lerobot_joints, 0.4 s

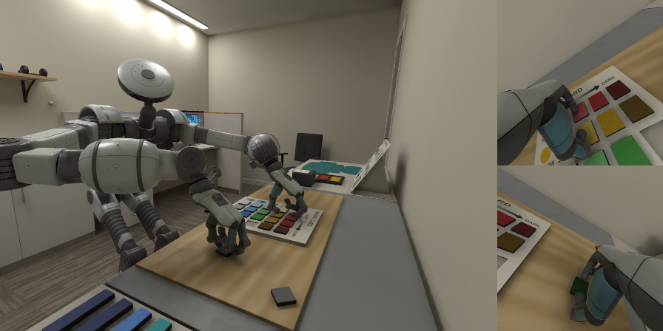R joints 117 52 -84 99 -126 68 -122, 860 -257 17, 0 0 -100, 100 -10 0, 19, tips 24 30 134, 25 84 135, 9 55 83. L joints 115 29 -79 88 50 -81 68, 893 45 24, -6 -2 -100, -99 -14 6, 25, tips 25 -26 133, 25 -88 132, 9 -55 92. Torso joints 284. Base. Camera 1229 -721 368, -54 82 -19, 83 55 3
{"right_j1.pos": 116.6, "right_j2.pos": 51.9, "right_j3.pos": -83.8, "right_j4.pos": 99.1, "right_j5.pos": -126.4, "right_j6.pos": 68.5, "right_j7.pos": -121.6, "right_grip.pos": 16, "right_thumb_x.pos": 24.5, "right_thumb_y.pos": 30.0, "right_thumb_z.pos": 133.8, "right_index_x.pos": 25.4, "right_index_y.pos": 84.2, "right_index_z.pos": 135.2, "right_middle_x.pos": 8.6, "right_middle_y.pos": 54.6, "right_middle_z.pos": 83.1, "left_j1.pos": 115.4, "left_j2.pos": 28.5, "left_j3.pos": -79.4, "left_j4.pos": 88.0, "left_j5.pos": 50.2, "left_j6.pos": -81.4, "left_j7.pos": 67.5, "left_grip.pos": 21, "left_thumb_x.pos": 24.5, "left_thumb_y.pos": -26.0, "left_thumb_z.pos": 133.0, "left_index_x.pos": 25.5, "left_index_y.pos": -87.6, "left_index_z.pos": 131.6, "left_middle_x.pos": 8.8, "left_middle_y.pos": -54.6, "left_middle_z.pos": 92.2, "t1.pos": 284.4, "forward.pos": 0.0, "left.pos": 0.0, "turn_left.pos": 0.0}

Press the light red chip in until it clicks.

{"right_j1.pos": 118.6, "right_j2.pos": 51.3, "right_j3.pos": -82.8, "right_j4.pos": 100.6, "right_j5.pos": -124.7, "right_j6.pos": 70.6, "right_j7.pos": -122.6, "right_grip.pos": 3, "right_thumb_x.pos": 24.5, "right_thumb_y.pos": 34.5, "right_thumb_z.pos": 131.9, "right_index_x.pos": 26.4, "right_index_y.pos": 77.7, "right_index_z.pos": 133.0, "right_middle_x.pos": 8.7, "right_middle_y.pos": 55.6, "right_middle_z.pos": 78.9, "left_j1.pos": 117.4, "left_j2.pos": 29.3, "left_j3.pos": -79.3, "left_j4.pos": 88.8, "left_j5.pos": 53.0, "left_j6.pos": -82.9, "left_j7.pos": 66.2, "left_grip.pos": 23, "left_thumb_x.pos": 24.6, "left_thumb_y.pos": -25.8, "left_thumb_z.pos": 133.0, "left_index_x.pos": 24.4, "left_index_y.pos": -92.1, "left_index_z.pos": 136.7, "left_middle_x.pos": 8.8, "left_middle_y.pos": -54.5, "left_middle_z.pos": 92.0, "t1.pos": 283.5, "forward.pos": -0.1, "left.pos": 0.0, "turn_left.pos": 0.0}
